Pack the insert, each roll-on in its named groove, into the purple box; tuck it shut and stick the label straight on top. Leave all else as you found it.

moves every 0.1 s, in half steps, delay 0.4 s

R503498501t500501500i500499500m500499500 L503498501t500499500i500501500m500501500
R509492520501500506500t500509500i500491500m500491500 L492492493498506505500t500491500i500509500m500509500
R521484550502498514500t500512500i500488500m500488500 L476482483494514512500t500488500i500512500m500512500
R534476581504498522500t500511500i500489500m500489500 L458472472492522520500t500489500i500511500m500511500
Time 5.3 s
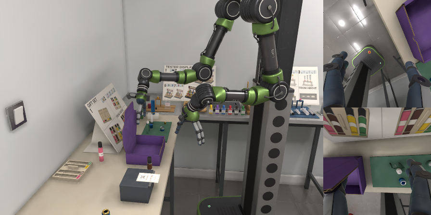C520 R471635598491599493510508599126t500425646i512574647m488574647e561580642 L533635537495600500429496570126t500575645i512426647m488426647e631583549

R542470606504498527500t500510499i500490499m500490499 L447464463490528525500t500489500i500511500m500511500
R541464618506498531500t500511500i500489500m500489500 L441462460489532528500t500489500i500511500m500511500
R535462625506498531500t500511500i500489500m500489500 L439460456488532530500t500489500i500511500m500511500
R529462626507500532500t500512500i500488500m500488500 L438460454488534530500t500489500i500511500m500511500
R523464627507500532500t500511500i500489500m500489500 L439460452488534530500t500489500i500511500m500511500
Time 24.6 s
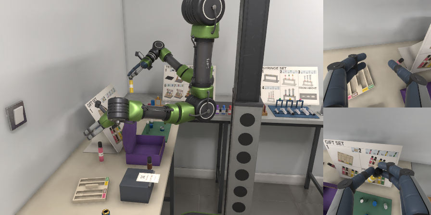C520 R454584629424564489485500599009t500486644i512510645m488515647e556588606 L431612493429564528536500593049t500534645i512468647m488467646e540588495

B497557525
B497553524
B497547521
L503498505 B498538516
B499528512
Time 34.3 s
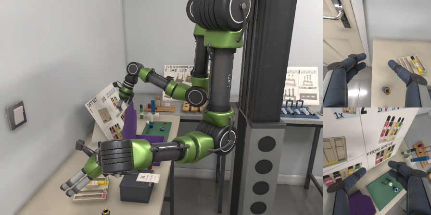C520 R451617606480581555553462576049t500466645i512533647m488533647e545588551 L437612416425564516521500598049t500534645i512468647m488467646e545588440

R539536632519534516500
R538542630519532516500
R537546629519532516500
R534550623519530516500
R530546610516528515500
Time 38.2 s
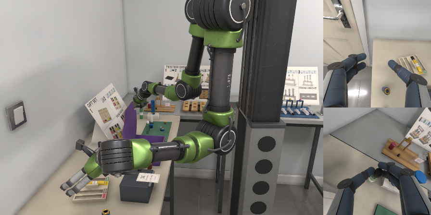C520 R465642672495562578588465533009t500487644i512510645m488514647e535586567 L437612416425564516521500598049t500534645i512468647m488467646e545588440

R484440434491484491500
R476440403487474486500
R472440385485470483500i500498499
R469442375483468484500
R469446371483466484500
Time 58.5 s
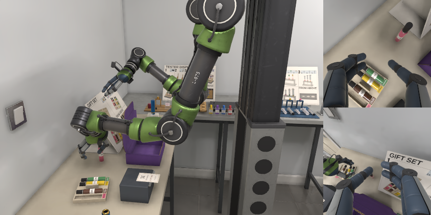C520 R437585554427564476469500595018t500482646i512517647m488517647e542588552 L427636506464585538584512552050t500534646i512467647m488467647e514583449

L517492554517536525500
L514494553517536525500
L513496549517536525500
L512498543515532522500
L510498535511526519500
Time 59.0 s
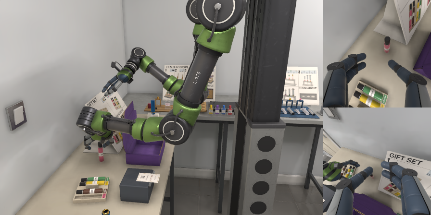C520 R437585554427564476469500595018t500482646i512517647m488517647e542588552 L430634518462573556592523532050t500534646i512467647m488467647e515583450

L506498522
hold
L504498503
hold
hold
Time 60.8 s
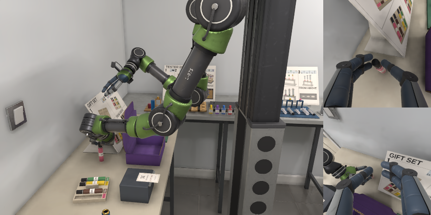C520 R437585554427564476469500595018t500482646i512517647m488517647e542588552 L428641537466562571593535514017t500517645i512483646m488483646e506578458

Lt500494498i500504499m500507498
hold
Lt500497499
Lt500498500i500499500m500506498
hold
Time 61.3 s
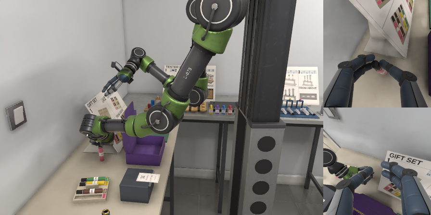C520 R437585554427564476469500595018t500482646i512517647m488517647e542588552 L428642537466562571593535514010t500513644i512488645m488484646e505578459

Lt500497499i500501500
Lt500499500i500499501m500504499
hold
L502496499
L502490499t500497499
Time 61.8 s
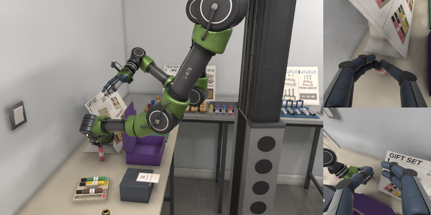C520 R437585554427564476469500595018t500482646i512517647m488517647e542588552 L428642537466562571593535514010t500514645i512488645m488484646e505578459

L502480499
L502462499
L502446495i500501500m500505499
L502446481497492493500
L502456463493482486500t500496499
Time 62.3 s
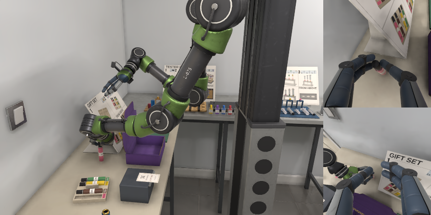C520 R437585554427564476469500595018t500482646i512517647m488517647e542588552 L428641537466562571593535514011t500514645i512487646m488484646e506578458

L502466448488474479500i500501499
L499468438486470476500t500495498i500502499m500506498
L499470432485466474500t500494498m500507498
L499474428485466474500i500502499m500508497
L500476425483466475500t500493497i500503499m500509497
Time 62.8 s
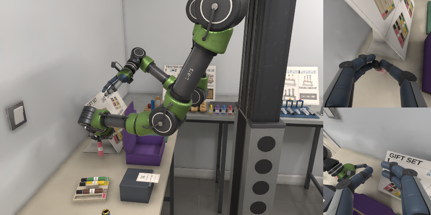C520 R437585554427564476469500595018t500482646i512517647m488517647e542588552 L428633534465565567593531519010t500514645i512488646m488485647e509580456

L499480423483466475500
L498482421483464473500
L497486419483464473500m500510497
L496490418483464475500
L495496416483464475500t500495499i500501500m500509497
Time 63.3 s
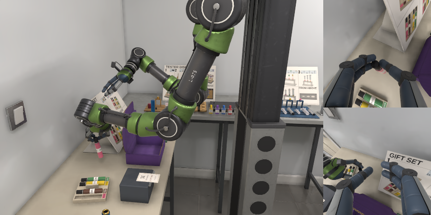C520 R437585554427564476469500595018t500482646i512517647m488517647e542588552 L427628520464578551591517538009t500513645i512490645m488484647e512581452

L495500416483464475500t500497499i500499500m500508497
L495504416483464475500
L495508416483464475500
L493512417483464475500
L494518418482464476500
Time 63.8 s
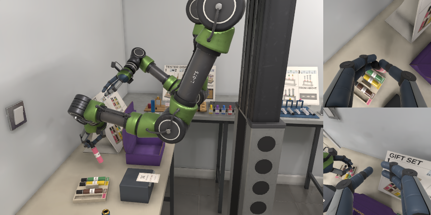C520 R437585554427564476469500595018t500482646i512517647m488517647e542588552 L426626503469589532581507558008t500513645i512490645m488484647e512582449

L492524419482464476500
L493530421482464476500
L492536424483464477500
L491542426483464477500
L491544431483464479500t500498500i500499501m500505498
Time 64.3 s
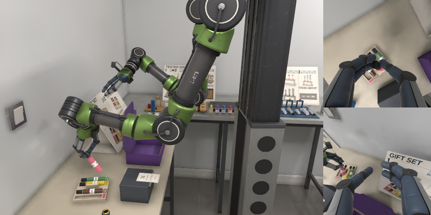C520 R437585554427564476469500595018t500482646i512517647m488517647e542588552 L425629485480597515564502577009t500513645i512489645m488485647e509581446

L494542441484468481500
L495536452489474485500
L497524470491484491500t500496498m500506498
Lm500505498
hold
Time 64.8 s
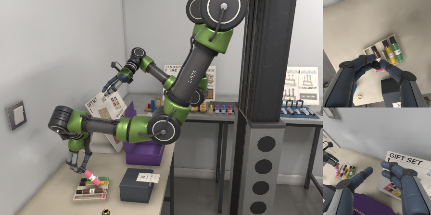C520 R437585554427564476469500595018t500482646i512517647m488517647e542588552 L423637470495600500543503590010t500514645i512489645m488485647e504579444

hold
Lm500506498
Lt500497500m500505499
L509496496
L520494491
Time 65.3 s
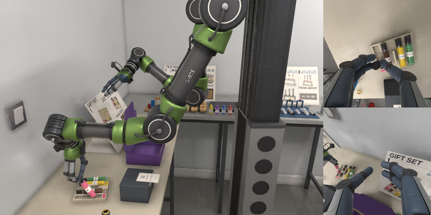C520 R437585554427564476469500595018t500482646i512517647m488517647e542588552 L422641465500600494535505594010t500514645i512488646m488485647e502578444

L519502489t500497499m500505498
L503518492t500498499i500499500
L483534497
L465546501
L460552504
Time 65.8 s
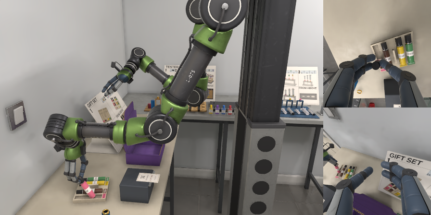C520 R437585554427564476469500595018t500482646i512517647m488517647e542588552 L424641464500600494535505594010t500514646i512488646m488484647e504579443

L460556504
L475548503t500496498i500501499m500505498
L499534503t500495498i500502499m500506498
L517522503
L521520501m500507498
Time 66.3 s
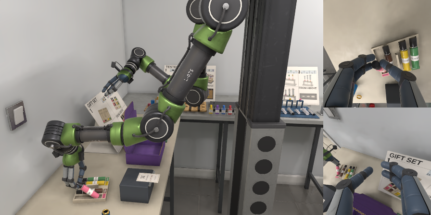C520 R437585554427564476469500595018t500482646i512517647m488517647e542588552 L419649464501600494535505594011t500514646i512487646m488485647e496575444

L516518501i500501500
Lt500495498
L504506500
hold
Li500501500
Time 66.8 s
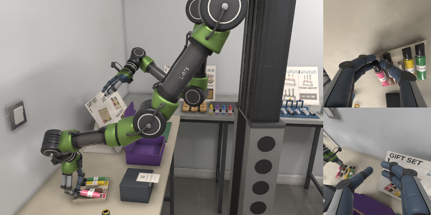C520 R437585554427564476469500595018t500482646i512517647m488517647e543588552 L419656465500600494535505594009t500513645i512489645m488485647e495574444

hold
hold
Lm500508497
Lt500495498
Li500501500
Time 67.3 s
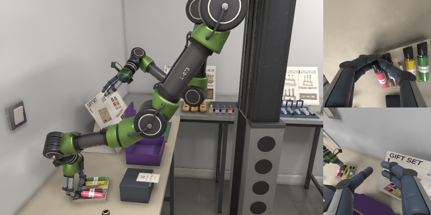C520 R437585554427564476469500595018t500482646i512517647m488517647e542588552 L419657465500600494535505594008t500513645i512490645m488485647e495574444

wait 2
L504496498t500497499m500504499
L504492498t500501500i500499500m500501500
L504484498t500502500i500498500m500499500
L502472499t500503500i500496500m500498500
L502448499i500497500
L502432499
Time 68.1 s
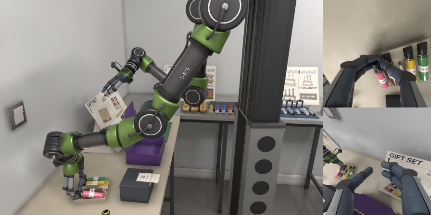C520 R437585554427564476469500595018t500482646i512517647m488517647e542588552 L419657465500600494535505594008t500513645i512491645m488484647e495575444

L502442499i500498500
Lt500501501i500497501m500501500
Lt500502500i500496501
hold
Lt500501500i500498501
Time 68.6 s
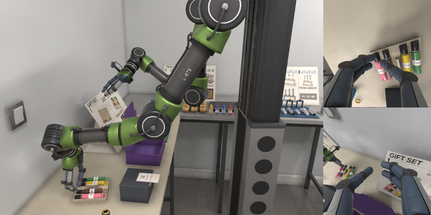C520 R437585554427564476469500595018t500482646i512517647m488517647e542588552 L419648465500600494535505594014t500516645i512487645m488482647e498576444

L503498501
L511496508501494502500t500508501i500492501m500493500
L524496522504484503500
L537496536505472506500
L548496546506464508500
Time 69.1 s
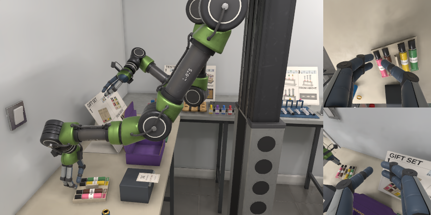C520 R437585554427564476469500595018t500482646i512517647m488517647e542588552 L419646465500600494535505594017t500518645i512484646m488483647e498576444

L552498548505460511500
L552502548508458512500
L547506542507460510500
L538510533506466508500
L526510523505476506500
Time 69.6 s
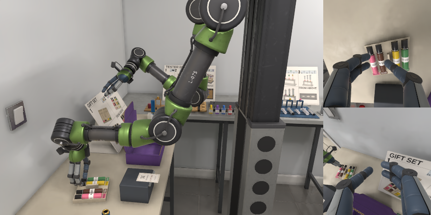C520 R437585554427564476469500595018t500482646i512517647m488517647e542588552 L426646472497600497517504598032t500525646i512476647m488476647e510582444

hold
hold
L503500501501498502500
hold
hold
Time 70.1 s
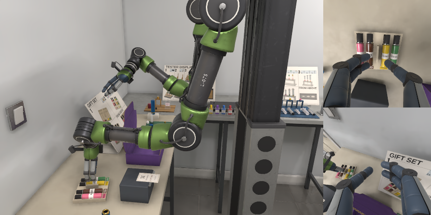C520 R437585554427564476469500595018t500482646i512517647m488517647e542588552 L433648478492600499495500600032t500525646i512476647m488476647e523585444

L502512499t500495500i500505500m500505500
L502524499t500494500i500506500m500506500
L502534499500498500500m500506500
L502538499t500494500i500506500m500506500
L502534499t500497499i500503499m500503499
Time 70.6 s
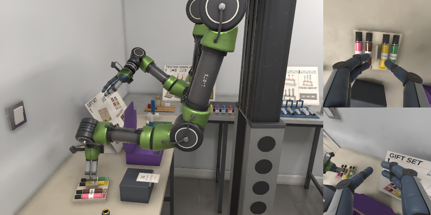C520 R437585554427564476469500595018t500482646i512517647m488517647e542588552 L433648478491600500494500600031t500525646i512477647m488477647e523586444

L502530499t500494498i500505498m500505498
L502522499t500498499i500502499m500502499
L502518499t500496499i500503499m500504499
Lt500494498i500505499m500505499
hold
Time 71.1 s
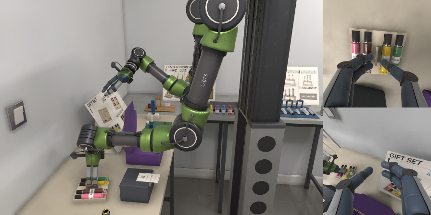C520 R437585554427564476469500595018t500482646i512517647m488517647e542588552 L433655478491600499494500600015t500516645i512485646m488485646e522585444

hold
Lt500505503i500497502m500496502
Lt500507503i500496502m500495502
Li500496502m500495502
Lt500498501i500504500m500503500
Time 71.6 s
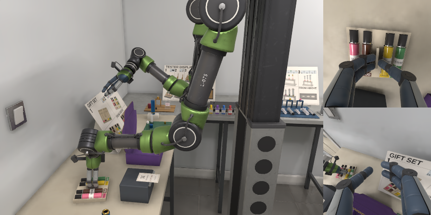C520 R437585554427564476469500595018t500482646i512517647m488517647e542588552 L433658478491600499494500600004t500510643i512489645m488489645e522585444

Lt500497501
Lt500496501i500506500m500504501
Lt500495500i500505500m500504500
Lt500499500i500501500m500501500
Lt500493496i500505497m500505497
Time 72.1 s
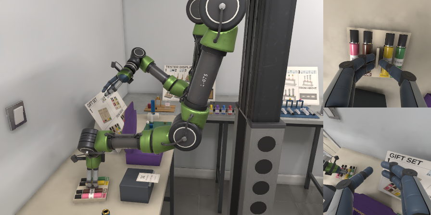C520 R437585554427564476469500595018t500482646i512517647m488517647e542588552 L433658478491600499493500600006t500512645i512489647m488489646e522585444

Lt500488493i500509495m500509495
Lt500484491i500512494m500512494
L502496499t500485493
L502490499
L502480499
L502468499
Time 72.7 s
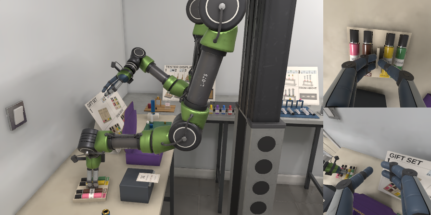C520 R437585554427564476469500595018t500482646i512517647m488517647e542588552 L433658478491600499494500600001t500509645i512491646m488491646e522585444

L513448500500504500500
L535424499500508500500
L559402498500514500500
L576392501500516500500
L590394508499516498500
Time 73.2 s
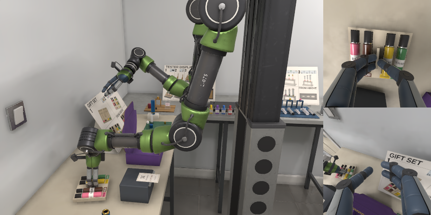C520 R437585554427564476469500595018t500482646i512517647m488517647e542588552 L433655478491600499494500600001t500509645i512491646m488491646e523585444

L601402516499516498500
L607416529499516498500
L613430541500514500500
L613446557500514500500
L613462570500512500500
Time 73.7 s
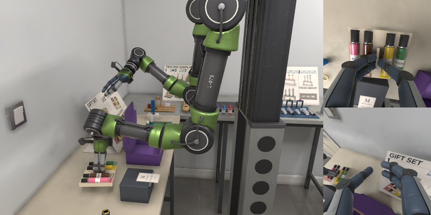C520 R437585554427564476469500595018t500482646i512517647m488517647e542588552 L445636479491600500503500600001t500509645i512491646m488491646e535587442

L609478583499510498500
L599492597501508497500
L587504607
L573514616502504499500
L560524620
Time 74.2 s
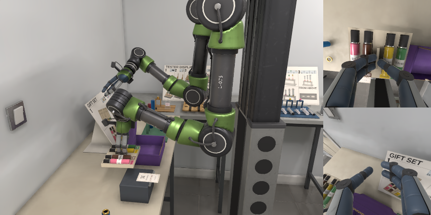C520 R437585554427564476469500595018t500482646i512517647m488517647e542588552 L468624489491600500513501599001t500509645i512491646m488491646e548588438

L547530626
L534536628
L521538632
L509542631503498501500
L500544631
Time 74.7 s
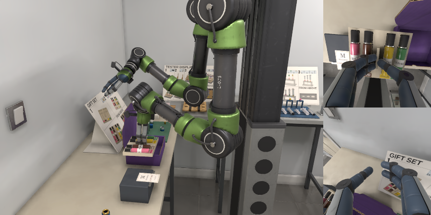C520 R437585554427564476469500595018t500482646i512517647m488517647e542588552 L483626512492600500516501599001t500509645i512491646m488491646e546588437

L493542619503496501500
L489534603
L491524573
L496512542
hold
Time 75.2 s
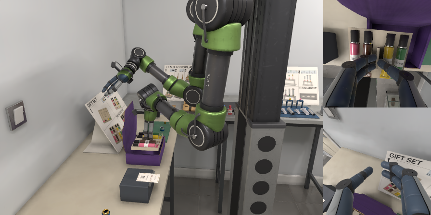C520 R437585554427564476469500595018t500482646i512517647m488517647e542588552 L486634538492600500515501599001t500509645i512491646m488491646e536587452

hold
hold
hold
hold
hold
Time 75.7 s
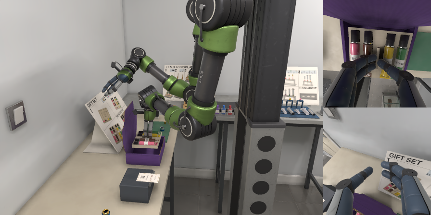C520 R437585554427564476469500595018t500482646i512517647m488517647e542588552 L485639551492600501514501599001t500509645i512491646m488491646e532585459

L499498498t500487494i500512495m500512495
hold
hold
hold
L501520497
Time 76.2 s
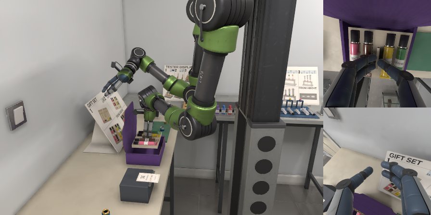C520 R437585554427564476469500595018t500482646i512517647m488517647e542588552 L485639551491600501514500599001t500509645i512491646m488491646e532585459

L499542498
L498562496
L496568497
L496566497
L496560497
L499546498
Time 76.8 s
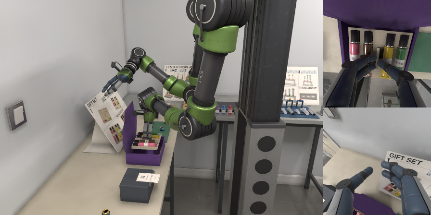C520 R437585554427564476469500595018t500482646i512517647m488517647e542588552 L484643551492600501514500599001t500509645i512491646m488491646e532585459

L501534497
L503520496
hold
hold
hold
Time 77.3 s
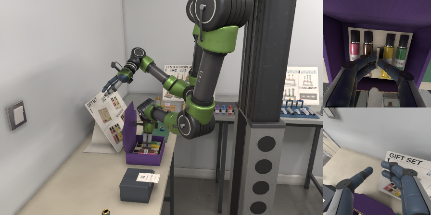C520 R437585554427564476469500595018t500482646i512517647m488517647e542588552 L483656551492600501514500599001t500509645i512491646m488491646e531585461

hold
L503500496t500493497i500506497m500506497
L503494496t500501500i500501500m500501500
L503476496t500502500i500498500m500498500
L501454497t500502500i500497500m500497500
L502422499t500503500i500496500m500496500
L501406497i500496500
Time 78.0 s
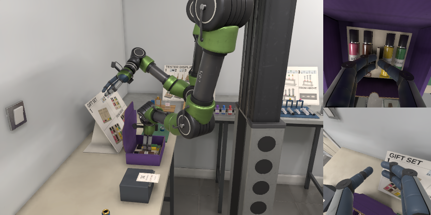C520 R437585554427564476469500595018t500482646i512517647m488517647e542588552 L483657550491600501514500599002t500510645i512491646m488491646e531585460

L502422499t500503500i500497500m500497500
Lt500502500i500498500m500498500
Lt500502500
hold
hold
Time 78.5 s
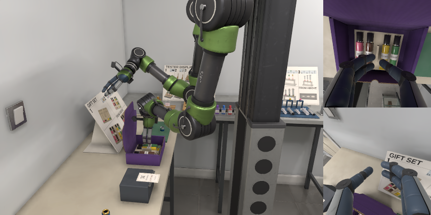C520 R437585554427564476469500595018t500482646i512517647m488517647e542588552 L483644550491600501514500599010t500514645i512487646m488487646e532585459

hold
L529482491t500509500i500491500m500491500
L557466484503500501500t500517500i500482500m500483500
L583450484t500522500i500478500m500478500
L595444490
L589446500499500498500
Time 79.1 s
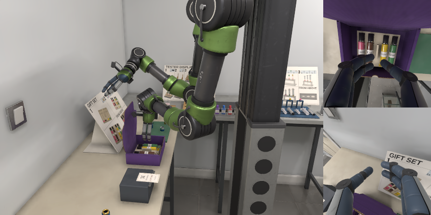C520 R437585554427564476469500595018t500482646i512517647m488517647e542588552 L483642550491600501514500599014t500516645i512485646m488485646e532585459

L573454505497500499500
L546470504
hold
L509494500
hold
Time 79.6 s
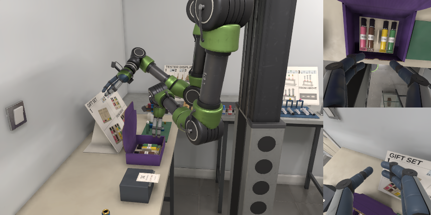C520 R437585554427564476469500595018t500482646i512517647m488517647e542588552 L499632549491600502514499599058t500539645i512463646m488463646e538587453

hold
hold
hold
hold
B496497501
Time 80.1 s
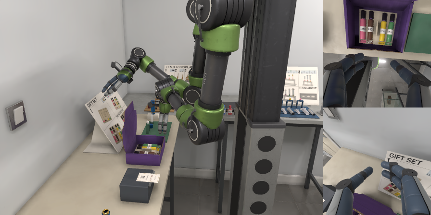C520 R437585554427564476469500595018t500482646i512517647m488517647e542588552 L503629550491600501514500599059t500539645i512463646m488463646e538587453

B488493502
B478487504
B470481506
B463476507
B456473508
B451470509
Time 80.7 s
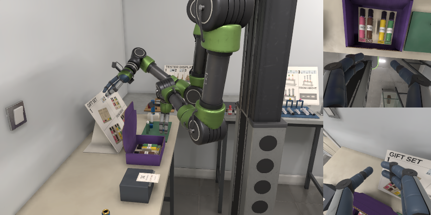C520 R440585555428565476468500595018t500482646i512517647m488517647e547588555 L507629551492600501513500599059t500539645i512463646m488463646e544587455

B447467510
B445464510
B443463511
B443464511
B444465511
